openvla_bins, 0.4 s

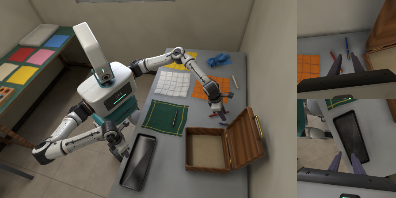R -130 292 960, 15 62 77, 66 52 -54, 40. L 459 101 1070, 52 61 60, -25 78 -57, 37. Base. Camera 1052, -15 -62 -77

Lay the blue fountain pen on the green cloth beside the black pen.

128 128 128 128 128 128 79 146 151 145 128 129 130 65 128 128 128
